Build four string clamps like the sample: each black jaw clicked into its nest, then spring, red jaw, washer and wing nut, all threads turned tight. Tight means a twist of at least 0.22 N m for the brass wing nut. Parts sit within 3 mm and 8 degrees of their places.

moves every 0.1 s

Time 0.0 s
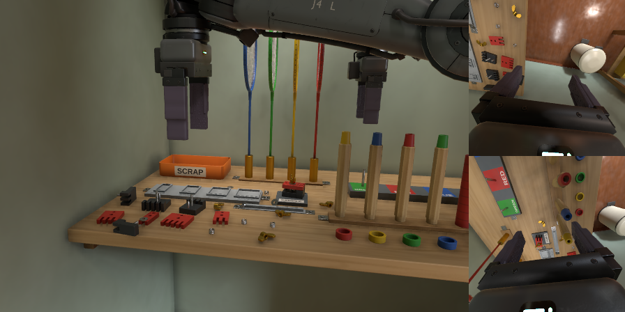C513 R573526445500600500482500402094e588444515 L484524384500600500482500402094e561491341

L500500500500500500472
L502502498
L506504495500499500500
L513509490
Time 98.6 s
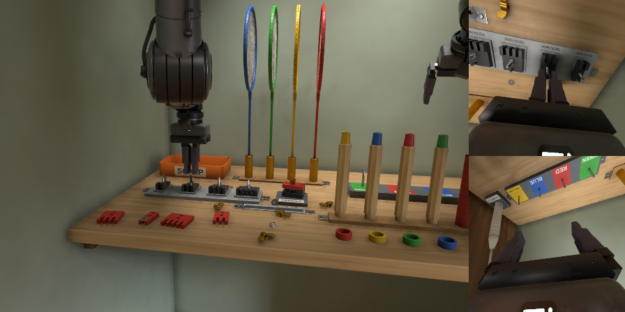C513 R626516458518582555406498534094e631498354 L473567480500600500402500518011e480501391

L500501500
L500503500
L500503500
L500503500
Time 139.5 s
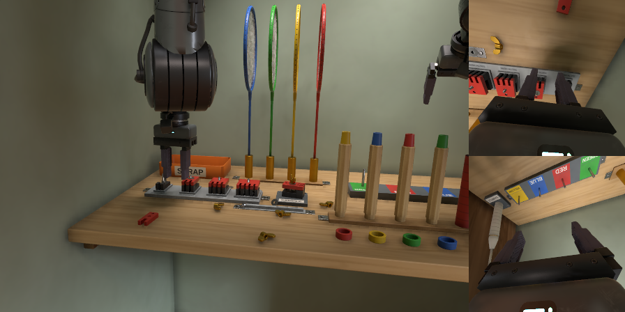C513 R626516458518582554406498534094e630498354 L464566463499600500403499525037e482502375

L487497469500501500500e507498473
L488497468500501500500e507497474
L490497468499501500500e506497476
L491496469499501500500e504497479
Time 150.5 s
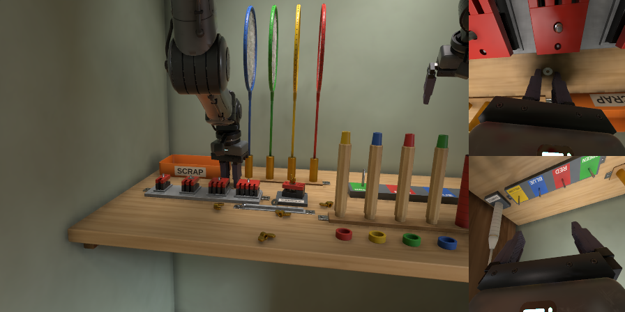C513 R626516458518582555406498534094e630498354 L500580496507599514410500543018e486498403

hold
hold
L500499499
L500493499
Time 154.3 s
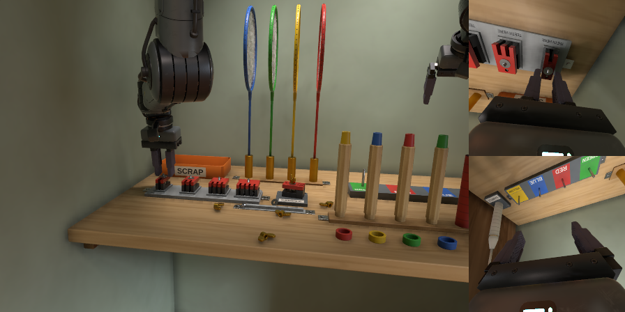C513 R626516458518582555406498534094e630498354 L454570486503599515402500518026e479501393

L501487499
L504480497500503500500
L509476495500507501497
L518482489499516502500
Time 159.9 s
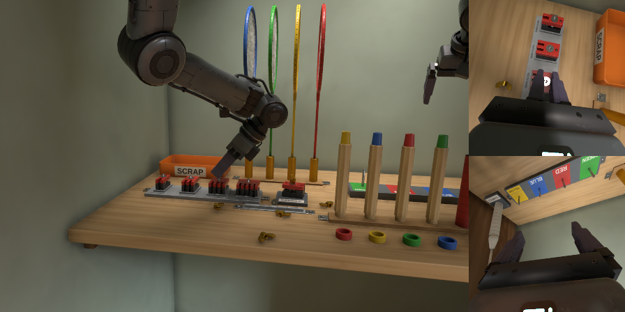C513 R626516458518582555406498534094e630498354 L489566476437577511518500598016e465492412

L500503500
L500503500
L500502500
hold
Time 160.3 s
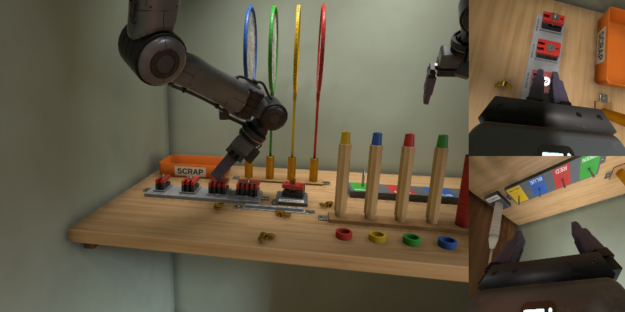C513 R626516458518582555406498534094e630498354 L489568476437577511518500598016e465492412

hold
L501501500
L500502500500500500510
L500501500
hold
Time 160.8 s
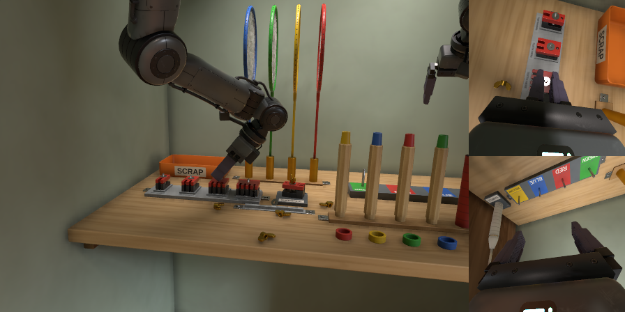C513 R626516458518582555406498534094e630498354 L489568476437577511518500598016e465492412

hold
hold
hold
L500499500
L500495500
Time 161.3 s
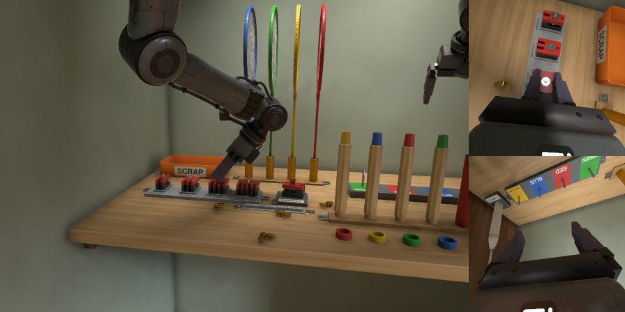C513 R626516458518582555406498534094e630498354 L489568476437577511518500598026e465492412

L502490499500499499500
L508487496500494496500
L512487493501489495500
L509492494501492497500
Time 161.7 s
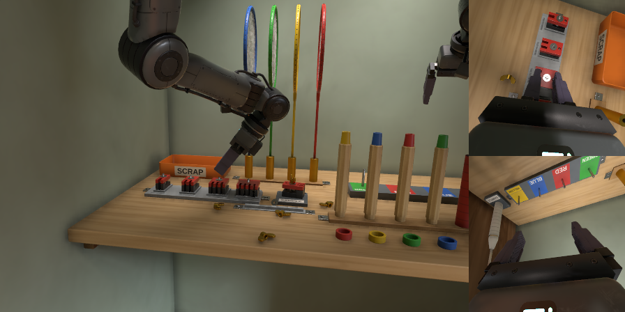C513 R626516458518582555406498534094e630498354 L492563475440580506509499600026e467494409

hold
L499500500500499500507e495499499
L510500494501490495500e502503493
L527501484503477487500e518509483
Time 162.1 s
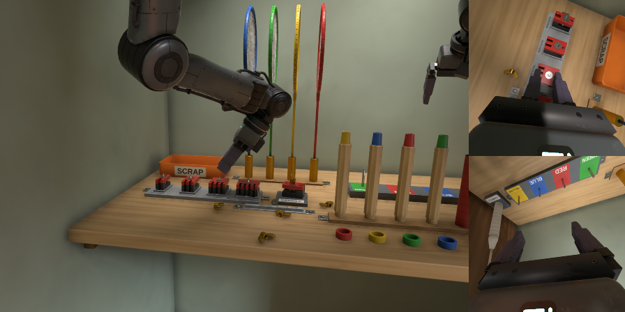C513 R626517458518582555406498534094e630499354 L494562473443582502500498600026e467495407

L540505477503468483500e527512477
L544508475503464481500e530512474
L543510476504464481500
L541512478504465482500
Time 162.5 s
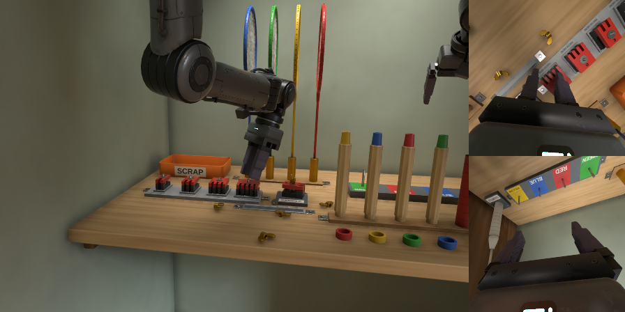C513 R626516458518582555406498534094e630499354 L513565463473595484449500586033e480500395

L534512483503471485500
L525512488502480490500
L514511494501489494500
L505509498501495497500
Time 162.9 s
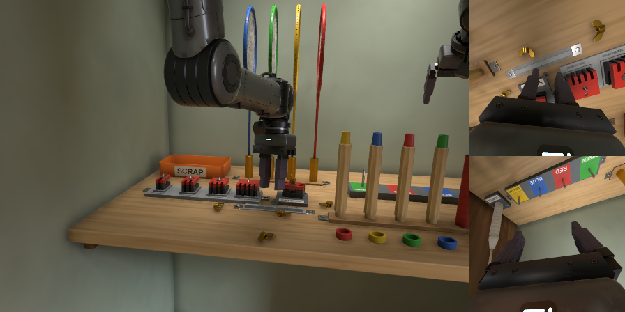C513 R626516458518582554406498534094e630498354 L525570457496598482424509565033e490502386

L501505499
hold
hold
L500505500
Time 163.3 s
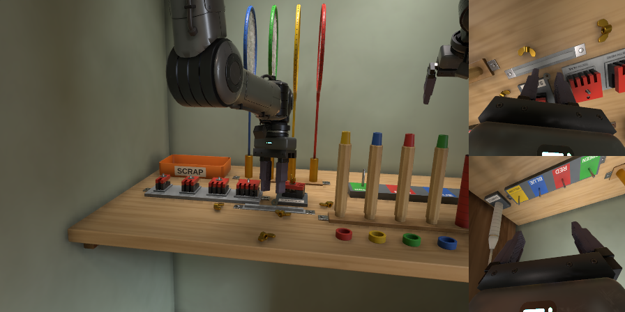C513 R626516458518582555406498534094e630498354 L525572457497598482424509564033e490502385

L500509500
L500513500
L500516501501501499500
L500513500
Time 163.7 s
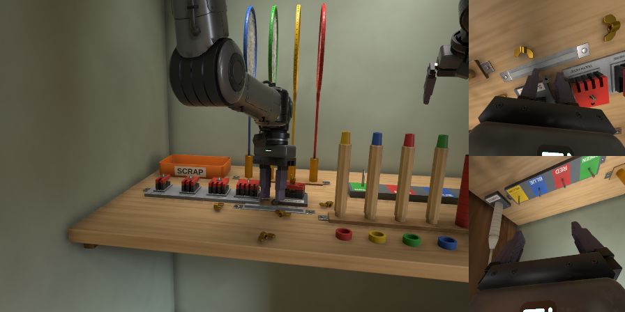C513 R626516458518582555406498534094e630498354 L525577457497598483424509565033e492501386

L501508499
hold
L500500501500500500480
hold
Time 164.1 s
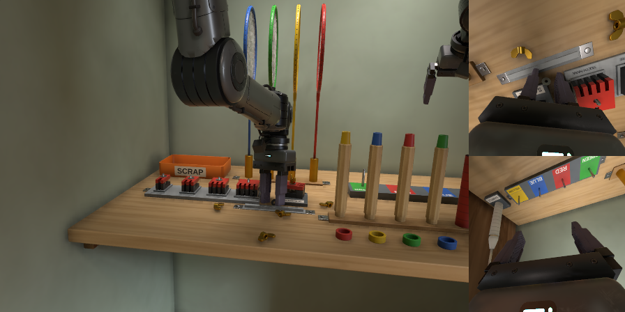C513 R626516458518582555406498534094e630498354 L525579457497599483425509565033e492501386

L500500500
hold
hold
hold
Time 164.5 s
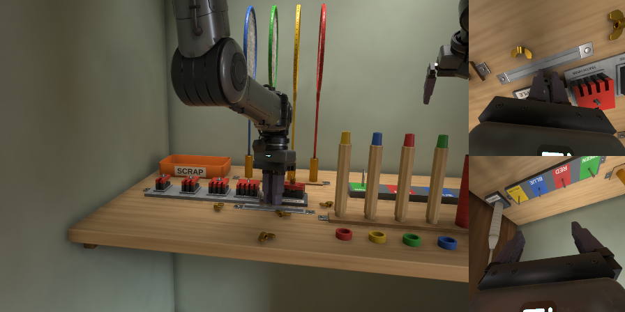C513 R626516458518582555406498534094e630498354 L525579457497599483425509565016e492501386

L500499500
L500493500500500500496
L500487500
L499480501502504499500
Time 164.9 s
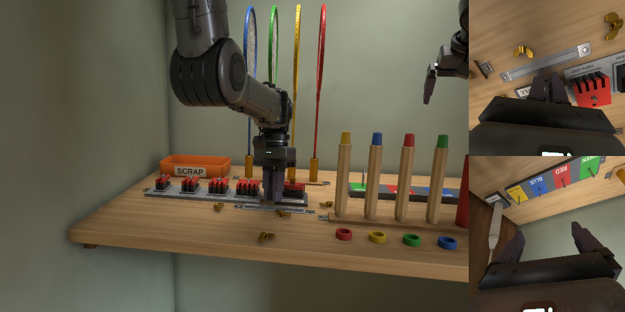C513 R626516458518582555406498534094e630498354 L525576457497599483424509565016e491501385

L498475502504509498500
L496478504507518496500
L495484506511526494500
L495491508515534493500
